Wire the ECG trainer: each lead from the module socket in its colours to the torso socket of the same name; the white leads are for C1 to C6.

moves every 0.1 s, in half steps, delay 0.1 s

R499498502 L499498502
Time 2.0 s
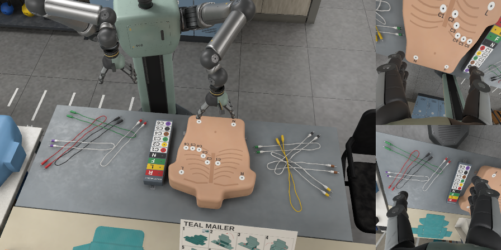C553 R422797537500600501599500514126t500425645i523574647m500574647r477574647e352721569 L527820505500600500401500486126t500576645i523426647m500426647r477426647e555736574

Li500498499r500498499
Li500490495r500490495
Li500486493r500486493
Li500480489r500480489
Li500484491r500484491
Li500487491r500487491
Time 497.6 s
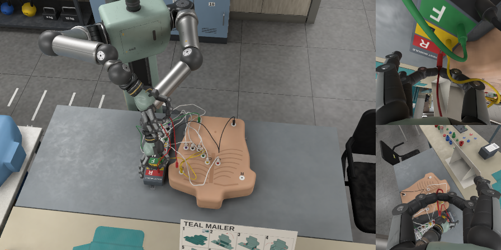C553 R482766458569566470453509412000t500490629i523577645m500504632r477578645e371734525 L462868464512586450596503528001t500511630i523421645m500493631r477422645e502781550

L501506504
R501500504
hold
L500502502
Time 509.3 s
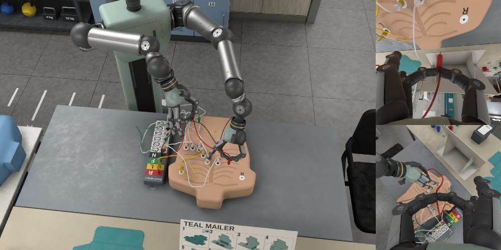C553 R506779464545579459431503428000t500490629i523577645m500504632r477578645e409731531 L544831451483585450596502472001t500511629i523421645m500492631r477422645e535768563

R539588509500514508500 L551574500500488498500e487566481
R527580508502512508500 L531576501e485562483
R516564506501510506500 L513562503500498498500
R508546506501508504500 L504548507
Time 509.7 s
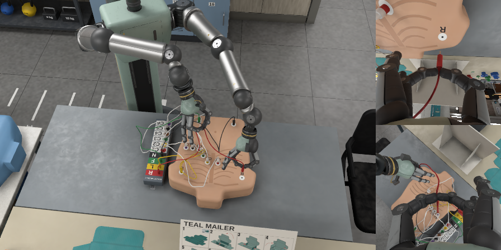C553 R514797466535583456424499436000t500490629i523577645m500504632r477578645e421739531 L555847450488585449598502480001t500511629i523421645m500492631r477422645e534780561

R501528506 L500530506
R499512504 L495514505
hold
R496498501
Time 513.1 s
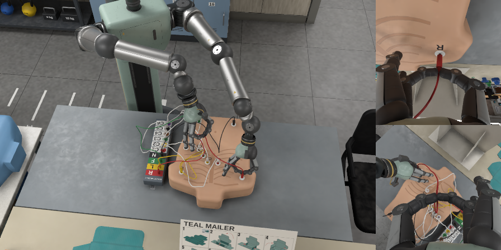C553 R514807466534583456422498437000t500490629i523577645m500504632r477578645e421742529 L555858451489585448598501480001t500511629i523422645m500492631r477422645e535785561

L495528505
L495532505
L496534507
L496530507
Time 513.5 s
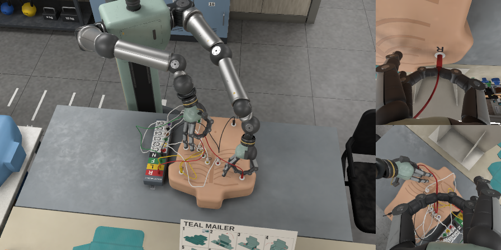C553 R514807466534583456422498437000t500490629i523577645m500504632r477578645e421742529 L555859451489585448598501481001t500511629i523422645m500492631r477422645e534786561

L496536507
L496540507
L496544507
L496548507
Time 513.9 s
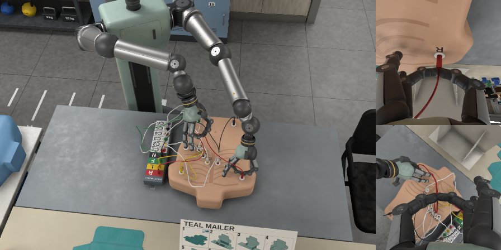C553 R514807467534583456422498437000t500490629i523577645m500504632r477578645e422742529 L555859451489584447598501481001t500511629i523422645m500491630r477422645e533787560

L496550507
L500502500500500500500
hold
hold
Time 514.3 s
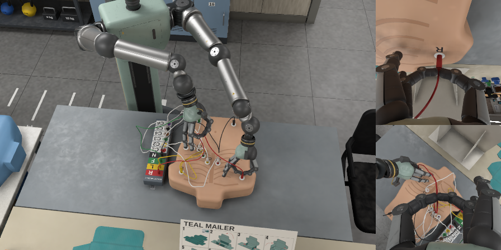C553 R514808466533583456422498437000t500490629i523577645m500504632r477578645e422743529 L555859450489584448598501480001t500510629i523422645m500492631r477422645e534786561

R497494505 L499504502
hold
hold
L497498503
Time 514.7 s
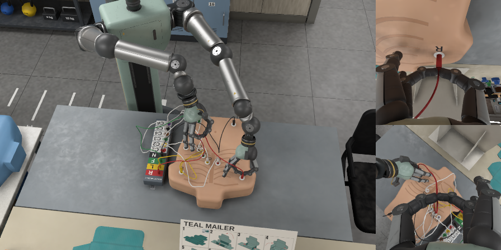C553 R514807466534583456422498437000t500490629i523577645m500504632r477578645e421742529 L555859450489584447598501480001t500510629i523422645m500492631r477422645e534786561

hold
hold
hold
L495496505
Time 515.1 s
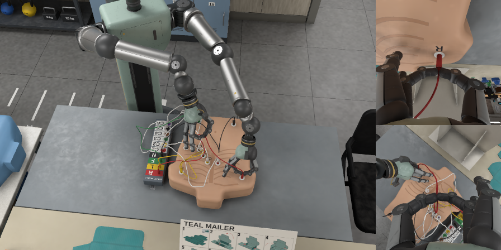C553 R515807466533583456422498437000t500490629i523577645m500504632r477578645e421742529 L555859450489584448598501480001t500510629i523422645m500492631r477422645e535785561

L495496503500500500500
L497498503t500476479m500536464
hold
hold
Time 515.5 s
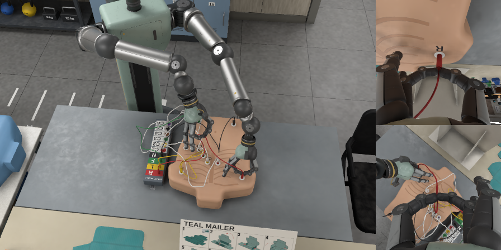C553 R515807466533583456422498437000t500490629i523577645m500504632r477578645e421742529 L555859451489585448598501480001t500511630i523422645m500492632r477422645e535785561

L495496505
hold
L497498503
hold
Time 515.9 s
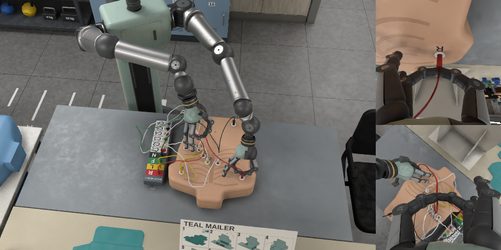C553 R515807466533583456422498437000t500490629i523577645m500504632r477578645e421742529 L555859451489585448598501480001t500511630i523422645m500492632r477422645e536785561

Lt500476480i500499500m500535466r500499500
Lt500485488i500491495m500524480r500491495
Lt500498496i500486492m500505494r500483491
Lt500506500i500482489m500493499r500478485
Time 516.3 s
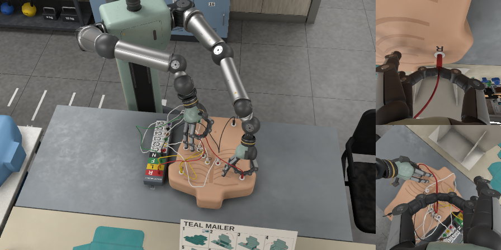C553 R515807466533583456422498437000t500490629i523577645m500504632r477578645e421742529 L555859451489585448598501480001t500511630i523416642m500493632r477415641e535785561

Lt500506499i500483488m500492498r500484489
Lt500506500i500487491m500491500r500493494
L496496507t500503500m500495501r500496496
Lm500499501
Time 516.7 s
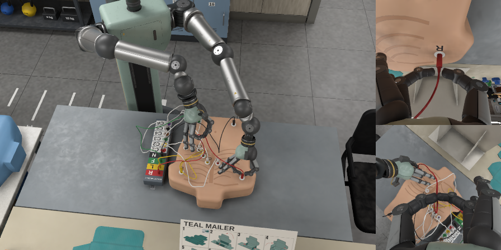C553 R515807466533583456422498437000t500490629i523577645m500504632r477578645e421742529 L555859450489584448598501480014t500517629i523398630m500484630r477402633e535785561

R495504505 L498494509t500502500m500499501
R495516512500502500500 L501486512t500504500m500497500
R493528522499504502500 L507472519
R492534533497506503500 L514452532
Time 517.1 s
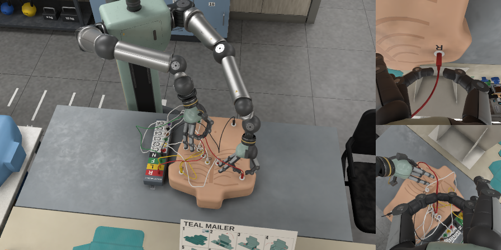C553 R514811468532583455421497439000t500490629i523577645m500504632r477578645e421742529 L556856452489584448598501480019t500519629i523397629m500482631r477403634e539782564

R489538540497508503500 L519432545r500496497
R488544542497508503500 L528424555m500499500
R489550540497508505500 L537424559
R490550535497508505500 L546430559r500496496
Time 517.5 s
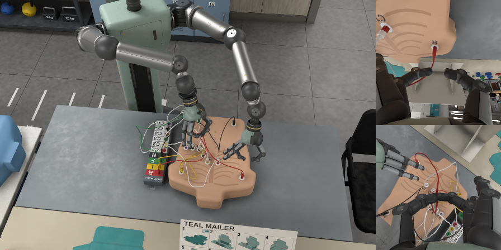C553 R512822478526583451417493444000t500490629i523577645m500504632r477578645e421743528 L564838464489584447598501481022t500520629i523397629m500481631r477400632e552770576

R491546529497508503500 L544440553
R491542523497510503500 L537454542r500496497
R494530518497508503500 L526470529
R495504512499506502500 L510486516
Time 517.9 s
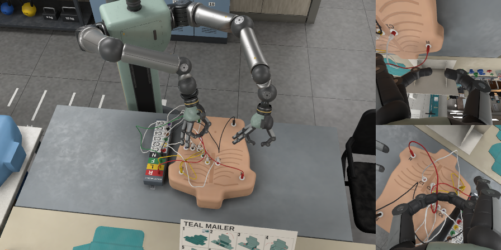C553 R511830482521582447414490450000t500490629i523577645m500504632r477578645e425746529 L572830472489584447598501480022t500521629i523397629m500481631r477398630e557764584

R495486505499504502500t500511494i500502499m500481487r500501499 L500494506r500499499
R497484503t500495507i500510495m500501504r500510495
R497488505t500466516i500517491m500536515r500514492
R495488505t500452515i500518489m500554514r500518489
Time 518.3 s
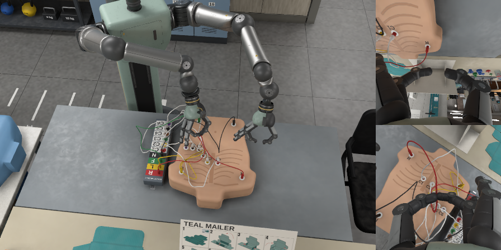C553 R511828483520582446414489451005t500485635i523585642m500507637r477585642e426745530 L572830472489584448598501480022t500521629i523397629m500481631r477398629e558764584

R496486507i500513491m500552509r500515490
R494482508t500470502i500507494r500512491
R494478508i500506495r500508494
R494478510i500505496
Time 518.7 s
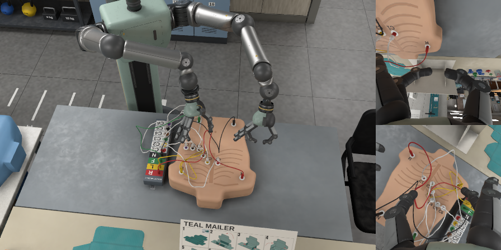C553 R510824484520582447414489451099t500441646i523595635m500558647r477601631e425743531 L572830472489584448598501480022t500521629i523397629m500481631r477398629e558764584

R494478510
R496480507i500504497m500501500
R495484505i500504496
hold
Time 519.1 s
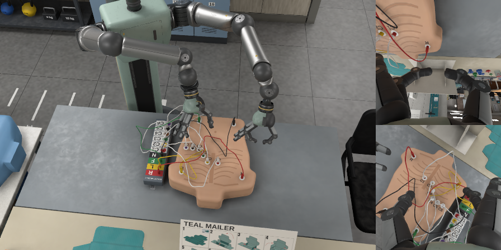C553 R510820485520582446414489451102t500440645i523600632m500559646r477603629e424741532 L572830472489584448598501480022t500521629i523397629m500481631r477398629e558764584

hold
hold
Ri500501499
hold
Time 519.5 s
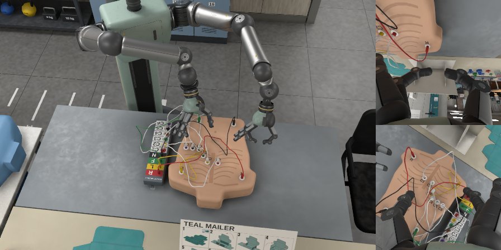C553 R510820485520582447414489451102t500439645i523602629m500560646r477603629e424741532 L572830472489584448598501480022t500521629i523397629m500481631r477398629e558764584

L496496499
L495496497
L496498499
hold
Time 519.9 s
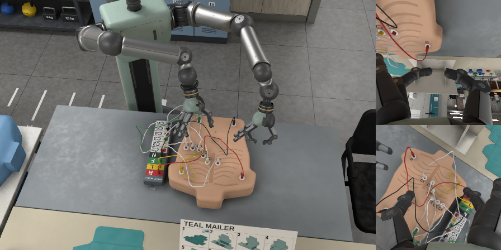C553 R510820485520582447414489451102t500439645i523602629m500560646r477603629e424741532 L572830472489584448598501480022t500521629i523397629m500481631r477398629e557764583

hold
R489482507t500501500m500498500 L503476505t500501500
R479466514t500504500m500495500 L511456510t500504500m500496500
R459460527t500507500m500492500 L521448519t500508500m500493500
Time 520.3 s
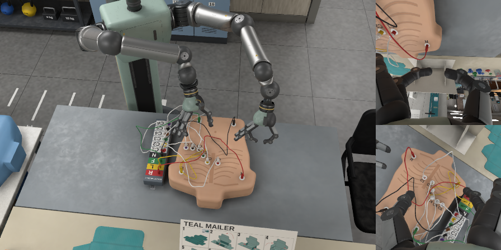C553 R508817487520582447414489451100t500440645i523602629m500558646r477603629e422739532 L574826472489584448598501480023t500521629i523397629m500480631r477398629e557762584

R442464539t500510500m500490500 L534454529t500511501m500490500
R431470546t500510500m500489500e442464500 L546462534t500512502m500488502
R426478549m500488497e442454514 L550470535t500512507m500488507
R424482552t500506500m500494500e440456515 L552478536t500513511m500487511
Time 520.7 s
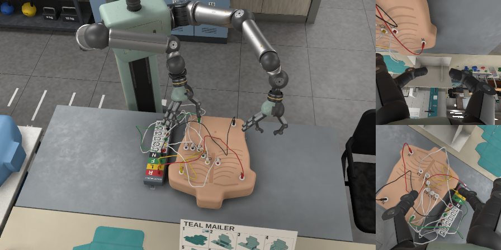C553 R494811496520582446414489450078t500450645i523602629m500546646r477603629e409729533 L583818479489584448598501480047t500533631i523397629m500468633r477398629e558759587

R422486552t500506499m500495497e438468507 L552480536t500509510
R424490550t500507496e441478502 L550484535t500505506
R427492545t500501500i500499501m500490497r500499501e446474514 L546488534m500499502
R439494538t500497501i500501500m500500499r500499500e457470525 L538492528
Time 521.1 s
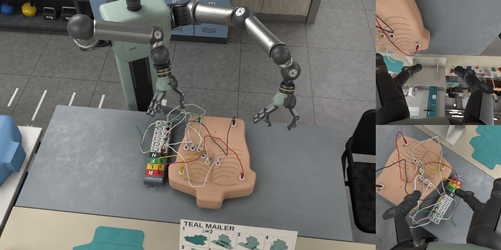C553 R478808506520582446414489450066t500456643i523602629m500540643r477603629e395722536 L595814486489584448598501480065t500542641i523397629m500459642r477398629e559758589

R456496531t500499501r500500499e468478520 L528494522
R476496518t500503498m500503500r500501499 L514496513
Rt500511499i500497503m500490498r500499502 Lt500500499
R496500499502500500500t500501500i500499501m500501500r500501500
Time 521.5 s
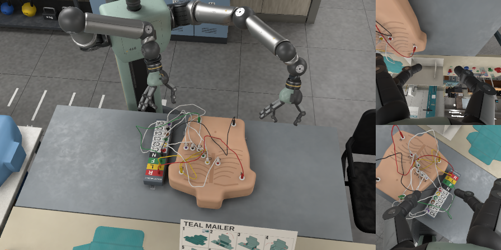C553 R472808510520582446414488451064t500457643i523603629m500539642r477603629e391719539 L599814489489584448598501480066t500542641i523397629m500459643r477398629e559758589

Rt500501500m500501500
Rt500498498m500506501
Rt500500497i500501499
hold
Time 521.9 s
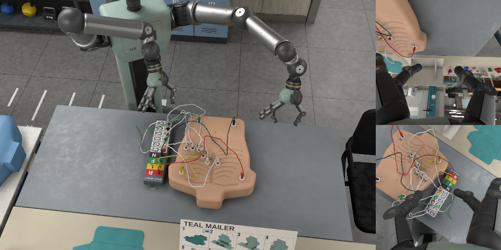C553 R472808510520582447414489450064t500458643i523601631m500540643r477603629e390719538 L599814488489584448598501480066t500542641i523397629m500459643r477398629e559758589

R499498502 L497498503
Ri500502498
hold
hold
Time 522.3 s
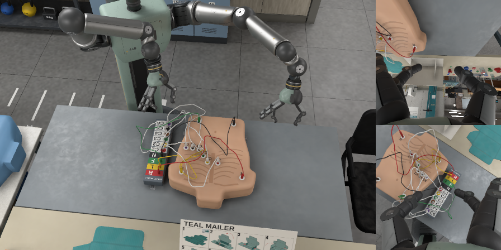C553 R472808510520582447414489450065t500458641i523601631m500540643r477603629e390719539 L599814488489584448598501480065t500542641i523397629m500459643r477398629e559758589

hold
hold
hold
hold
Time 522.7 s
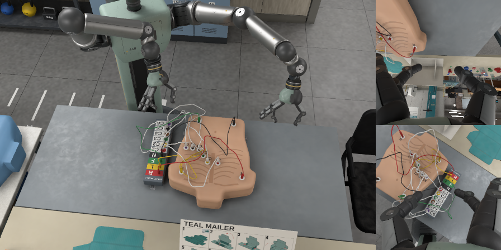C553 R472808510520582447414489450064t500458641i523601631m500540643r477603629e390719539 L599814489489584448598501480065t500542641i523397629m500459643r477398629e559758589

hold
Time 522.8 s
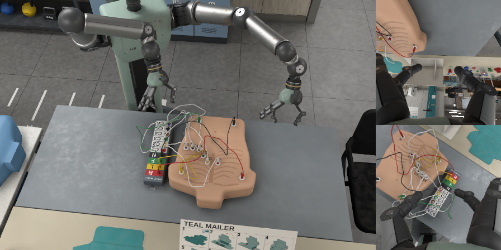C553 R472808510520582447414489450064t500458641i523601631m500540643r477603629e390719539 L599814489489584448598501480065t500542641i523397629m500459643r477398629e559758589

hold
Rt500499500
done
